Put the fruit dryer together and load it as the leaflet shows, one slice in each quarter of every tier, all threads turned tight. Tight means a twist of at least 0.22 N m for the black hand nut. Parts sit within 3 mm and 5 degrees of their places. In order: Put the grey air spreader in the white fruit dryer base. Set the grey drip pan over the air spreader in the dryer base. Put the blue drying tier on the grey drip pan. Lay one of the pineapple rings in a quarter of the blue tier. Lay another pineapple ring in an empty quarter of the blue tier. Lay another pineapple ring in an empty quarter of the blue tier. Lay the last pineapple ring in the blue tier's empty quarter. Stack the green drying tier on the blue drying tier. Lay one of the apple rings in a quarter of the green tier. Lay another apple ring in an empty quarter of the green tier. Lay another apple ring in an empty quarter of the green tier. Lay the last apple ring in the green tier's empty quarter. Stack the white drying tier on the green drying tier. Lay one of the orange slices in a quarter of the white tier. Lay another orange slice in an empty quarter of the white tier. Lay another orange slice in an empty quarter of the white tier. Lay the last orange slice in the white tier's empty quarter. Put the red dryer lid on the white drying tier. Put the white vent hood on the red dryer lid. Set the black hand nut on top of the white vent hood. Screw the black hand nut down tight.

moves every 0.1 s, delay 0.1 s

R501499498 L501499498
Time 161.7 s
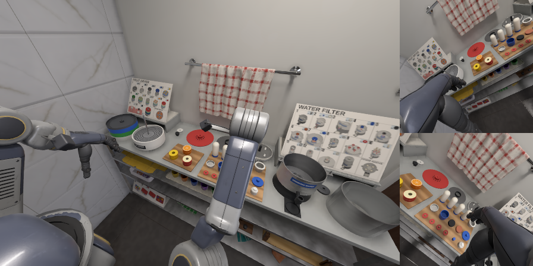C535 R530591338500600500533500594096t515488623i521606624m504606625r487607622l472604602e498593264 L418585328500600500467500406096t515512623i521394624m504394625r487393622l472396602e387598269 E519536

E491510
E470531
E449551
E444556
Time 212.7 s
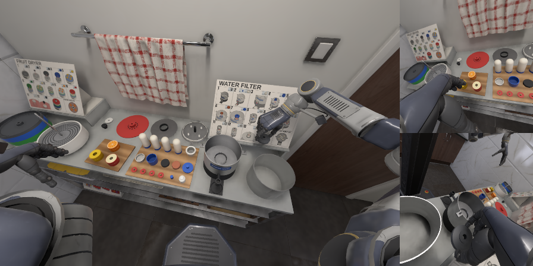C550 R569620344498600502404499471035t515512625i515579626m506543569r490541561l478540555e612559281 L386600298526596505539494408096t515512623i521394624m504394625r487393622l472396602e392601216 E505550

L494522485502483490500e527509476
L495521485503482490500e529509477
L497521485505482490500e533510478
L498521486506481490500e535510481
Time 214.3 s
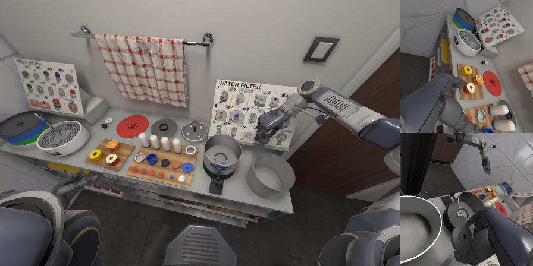C550 R569620344498600502404499471035t516512625i515579626m506543569r490541561l479540555e612559281 L394629311549527583583455465096t515512623i521394624m504394625r487393622l472396602e450625211 E505550

Rt500504500 L553504573513510477500e499518539
L557496570511512480500e499515541
L559488563509513484500e499512541
L553480550507514493500e499509539
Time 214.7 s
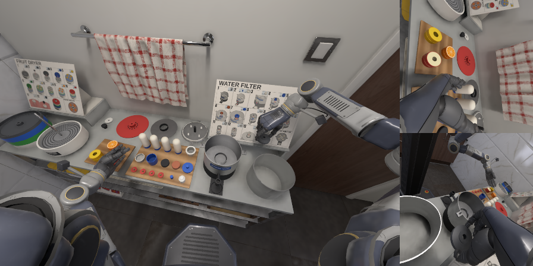C550 R569620344498600502404499471035t517511625i515579626m506543569r490541561l479541555e612559281 L416628338565498576561442446096t515512623i521394624m504394625r487393622l472396602e450631224 E505550

L538476531507514504500e500507535
L520476513506513514500e499504529
Rt499505499 L507479501505511520500
L501482496504510521500
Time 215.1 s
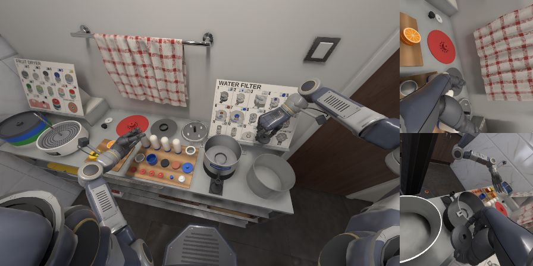C550 R569620343498600502404499471035t516511625i515579626m506543569r490541561l479541555e612559280 L431617350579499561554453430096t515512623i521394624m504394625r487393622l472396602e450633239 E505550

L497485494504508521500e493501518
L494487493503508521500e490500515
L491489491502508522500e487500515
L490491489501507522500e486500513
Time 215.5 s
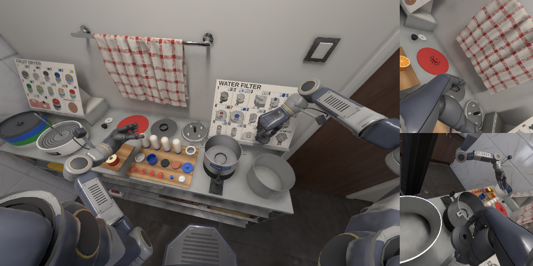C550 R569620343498600502404499471035t515511624i515579626m506543569r490541561l479541555e612559280 L430612347583523551556475421096t515512623i521394624m504394625r487393622l472396602e447634247 E505550

L488494488500506521500e485499510
L487496487499506520500e484498508
L487498486498506519500e484498506
L486499485497506518500e483498505
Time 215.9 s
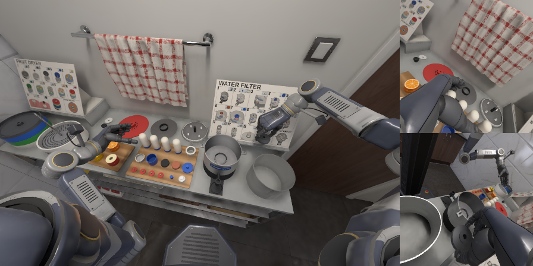C550 R569620343498600502404499471035t515511624i515579626m506543569r490541561l479541555e612559281 L425611342576549543553492416096t515512623i521394624m504394625r487393622l472396602e441634251 E505550

L485501485496505517500e483498503
L485502484496505516500e485498501
L486502483496505515500e486498500
L486502484495504514500e486498499
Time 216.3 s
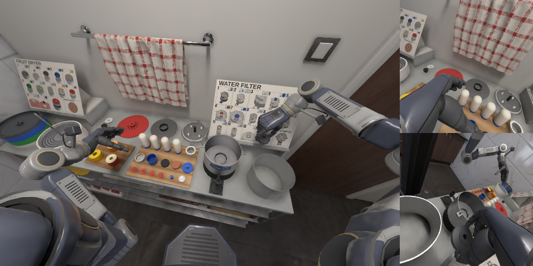C550 R569620343498600502404499471035t515511624i515579626m506543569r490541561l479541555e612559280 L418613335564569534547500412096t515512623i521394624m504394625r487393622l472396602e434633252 E505550

L487503484495503513500e486498498
L488503484495503511500e488498497
L489503485495503510500e489497497
L490503486495503509500e490497496
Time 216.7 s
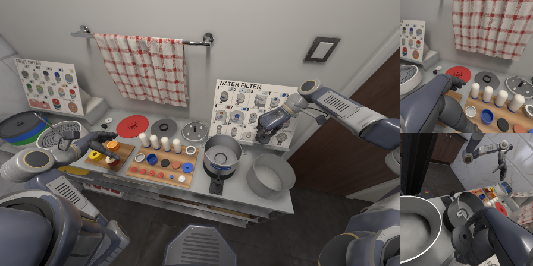C550 R569619343498600502404499471035t515511624i515579626m506543569r490541561l479541555e612559281 L412615328551582526543502410096t515512623i521394624m504394625r487393622l472396602e429632251 E505550

L491503487496502507500e492498496
L493502489496502506500e493498497
L494501491497501505500e494498498
L495501492497501504500e495499498
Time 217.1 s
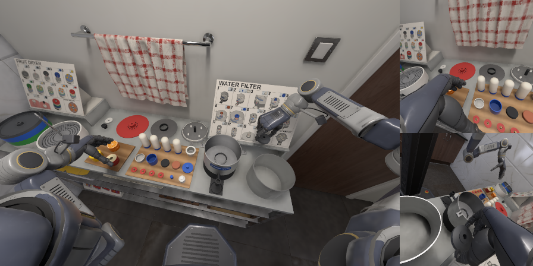C550 R569620343498600502404499471035t515511624i515579626m506543569r490541561l479541555e612559281 L408616323542589519539501408096t515512623i521394624m504394625r487393622l472396602e425631250 E505550

L497501494498501503500
L498500496
hold
hold
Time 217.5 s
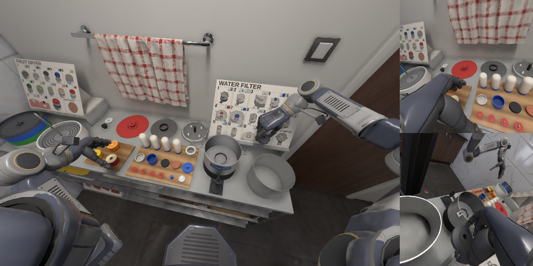C550 R569620343498600502404499471035t515511624i515579626m506543569r490541561l479541555e612559281 L406617321539591516539500408096t515512623i521394624m504394625r487393622l472396602e424631249 E505550

hold
hold
hold
L500499498
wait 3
B500502500
B500507499
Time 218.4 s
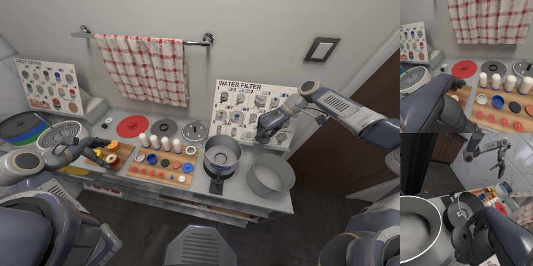C550 R569620343498600502404499471035t515511624i515579626m506543569r490541561l479541555e612559281 L406617320539591516539500408096t515512623i521394624m504394625r487393622l472396602e424631249 E505550

B500513499
L497501499 B500519499
B500525499
B500531498
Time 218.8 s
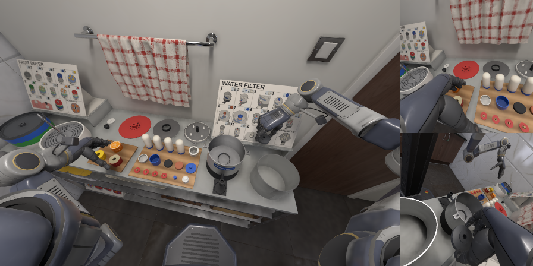C550 R569620344498600502404498471035t515511624i515579626m506543569r490541561l479541555e612559281 L406616320539591516539500408096t515512623i521394624m504394625r487393622l472396602e425631249 E505550

B500536498
B500541497
B500545497
B500550497
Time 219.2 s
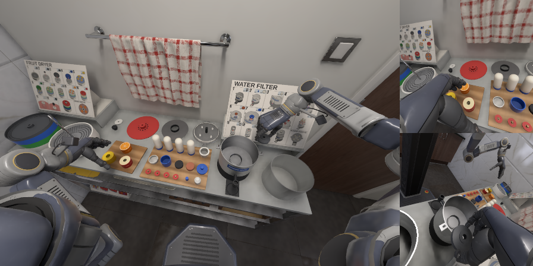C550 R569620344498600502404498471035t515511624i515579626m506543569r490541561l479541555e614559281 L406617320539591516539500408096t515512623i521394624m504394625r487393622l472396602e426631249 E505550

B500554497
B500557496
B500560496
B500564496
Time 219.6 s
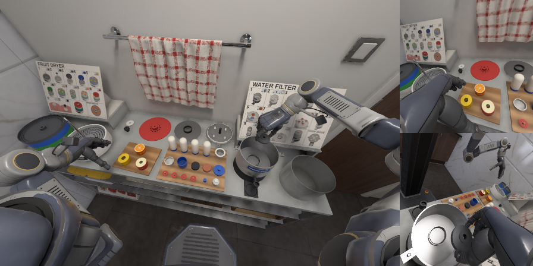C550 R569620343498600502404499471035t515511624i515579626m506543569r490541561l479541555e615559281 L406617320539591516539500408096t515512623i521394624m504394625r487393622l472396602e427631249 E505550

B500566496
B500568496
B500569496
B500570496
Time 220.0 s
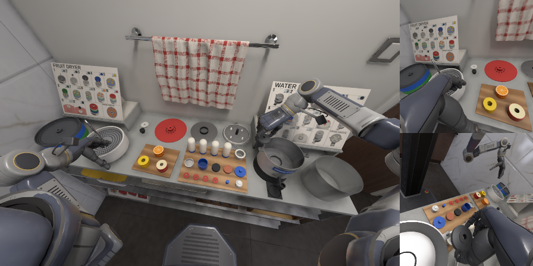C550 R569620343498600502404499471035t515511624i515579626m506543569r490541561l479541555e616559280 L406617320539591516539500408096t515512623i521394624m504394625r487393622l472396602e428631248 E505550

B500570495
B500570495
B500569496
B500568496
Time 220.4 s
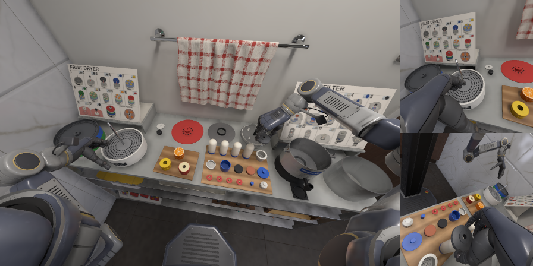C550 R569620343498600502404499471035t515511624i515579626m506543569r490541561l479541555e616559280 L406617320539591516539500408096t515512623i521394624m504394625r487393622l472396602e428631249 E505550

B500567496
B500565496
B500562496
B500558496
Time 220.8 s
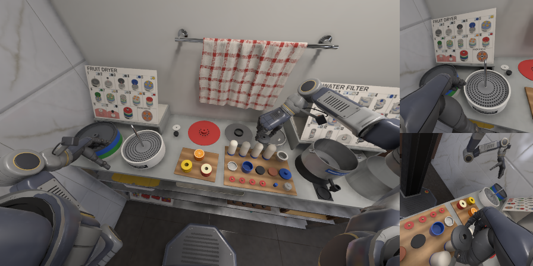C550 R570620343498600502404499471035t515511624i515579626m506543569r490541561l479541555e616559280 L406617320539591516539500408096t515512623i521394624m504394625r487393622l472396602e428631248 E505550

B500555497
B500551497
B500547497
B500542497
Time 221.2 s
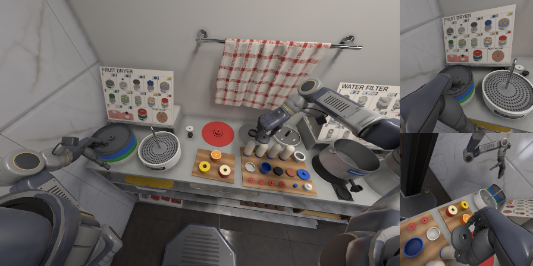C550 R570619343498600502404499471035t515511624i515579626m506543569r490541561l479541555e615559280 L406617320539590516539500408096t515512623i521394624m504394625r487393622l472396602e427631249 E505550

B500537498
B500532498
B500527498
B499521498
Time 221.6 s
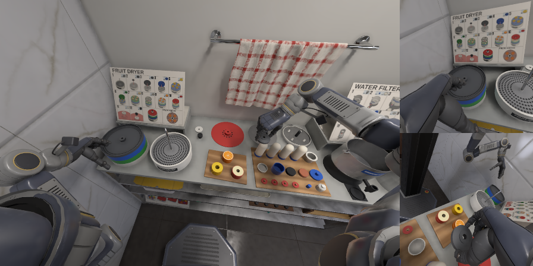C550 R570619343498600502404499471035t515511624i515579626m506543569r490541561l479541555e614559281 L407617320539590516539500408096t515512623i521394624m504394625r487393622l472396602e426631249 E505550

B499515499
B500510500
hold
hold
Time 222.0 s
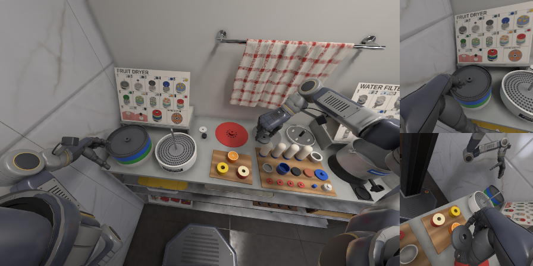C550 R570619344498600502404499471035t515511624i515579626m506543569r490541561l479541555e613559281 L407617320539590516539500408096t515512623i521394624m504394625r487393622l472396602e425631249 E505550

hold
hold
hold
hold
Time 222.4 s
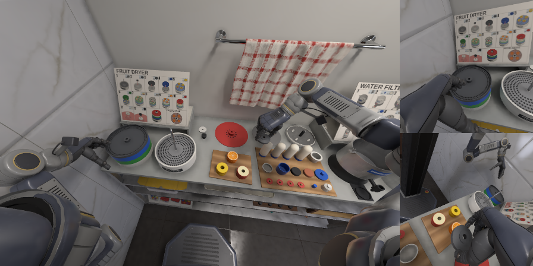C550 R569620343498600502404499471035t515511624i515579626m506543569r490541561l479541555e612559281 L406617320539591516539500408096t515512623i521394624m504394625r487393622l472396602e424631249 E505550

hold
hold
hold
hold
R498500499
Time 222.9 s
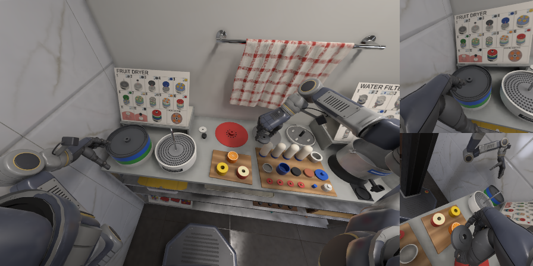C550 R569620343498600502404499471035t515511624i515579626m506543569r490541561l479541555e612559281 L406617320539591516539500408096t515512623i521394624m504394625r487393622l472396602e424631249 E505550

R495502500500502500500e499507501
R492505502500503500500e498514502
R490507504500504500500e497518502
R486509505500506500500e496520503
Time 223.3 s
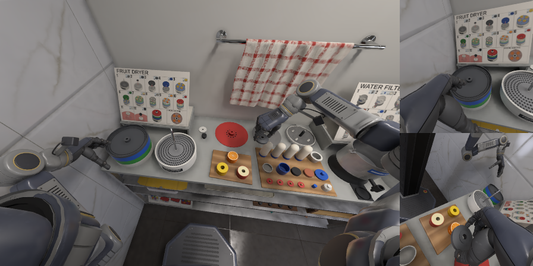C550 R568621344498600502404499474035t515511624i515579626m506543569r490541561l479541555e612562281 L406617320539591516539500408096t515512623i521394624m504394625r487393622l472396602e424631249 E505550

R483510506500508500500e495525502
R480511508501510500500e493531502
R477512510501512500500e490534502
R474513511500515500500e486537502
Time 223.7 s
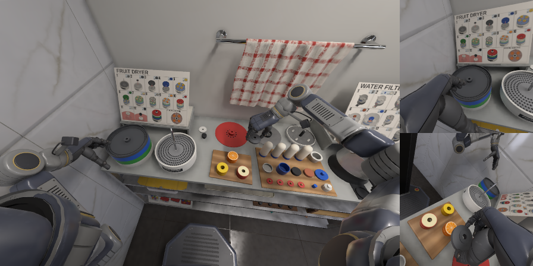C550 R560625348498600502401499485035t515511624i515579626m506543569r490541561l479541555e610573282 L406617320539591516539500408096t515512623i521394624m504394625r487393622l472396602e424631249 E505550

R471513512500518500500e484538500
R470513513501521500500e482537499
R470512513501523500500e480536498
R470511513501524500500e478534498
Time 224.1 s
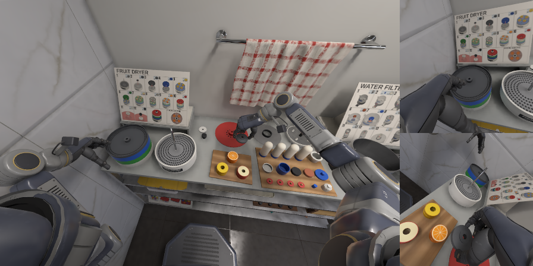C550 R548632353499600502401499512035t515511624i515579626m506543569r490541561l479541555e603589282 L406617320539591516539500408096t515512623i521394624m504394625r487393622l472396602e424631249 E505550

R470511513501526500500e476532497
R471510512501526500500e475529497
R473509510501526500500e475525498
R475509509501526500500e475522498
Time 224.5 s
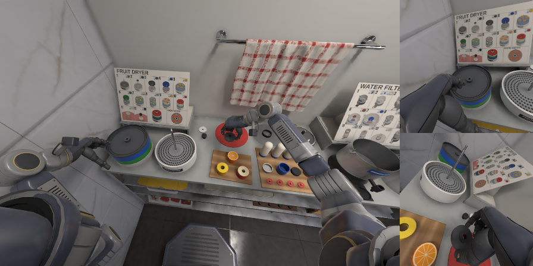C550 R534638360500600503415498553035t515511624i515579626m506543569r490541561l479541555e590606280 L406617320539591516539500408096t515512623i521394624m504394625r487393622l472396602e425631249 E505550

R477508509501526500500e474519499
R478508508501525500500e474517501
R480508507501525500500e473515501
R482508506500525499500e473512502
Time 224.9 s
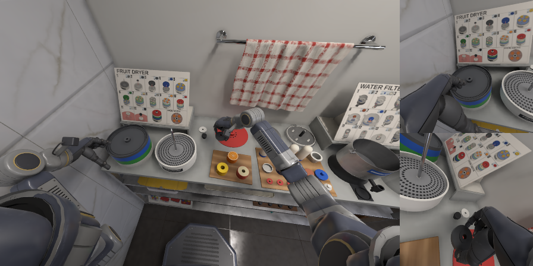C550 R525641364500600503438498579035t515511624i515579626m506543569r490541561l479541555e582612280 L406617320539591516539500408096t515512623i521394624m504394625r487393622l472396602e425631249 E505550

R483507506500525499500e473509503
R485508506501524500500e473507503
R488508504501524500500e473506502
R490507503501524499500e474504503
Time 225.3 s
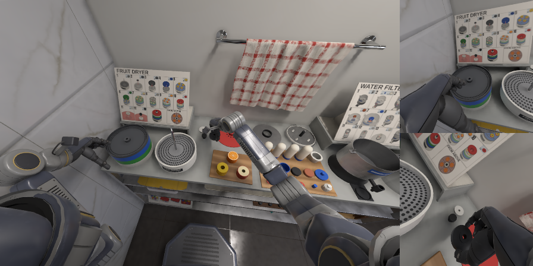C550 R518645368502600503472498596035t515511624i515579626m506543569r490541561l479541555e570617281 L406617320539591516539500408096t515512623i521394624m504394625r487393622l472396602e425631249 E505550

R492507503501523499500e474503504
R494506503501521500500e475502504
R496506501500520500500e478500503
R498505500500518500500e480499503
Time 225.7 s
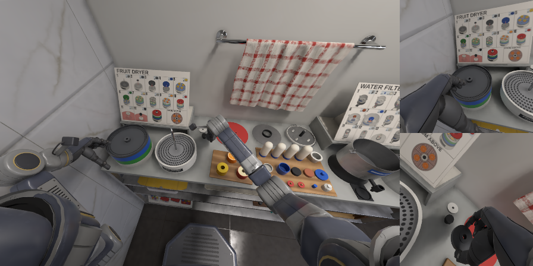C550 R514648370503600502510497599035t515511624i515579626m506543569r490541561l479541555e556618282 L406617320539591516539500408096t515512623i521394624m504394625r487393622l472396602e425630249 E505550

R500504500501515499500e483499502
R501503500500513499500e486499502
R501502499500510500500
R501501499500507500500
